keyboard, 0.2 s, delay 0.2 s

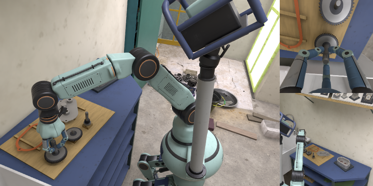R -264 666 511, -2 100 0, 73 2 -68, 14, tips 0 -16 147, 12 7 147, -13 7 147. Base. Camera 1607, 7 59 81, 99 -11 0

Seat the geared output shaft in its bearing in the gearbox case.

> r7 x2 thumb 0 10 -8 index -12 -8 -12 middle 12 -8 -12
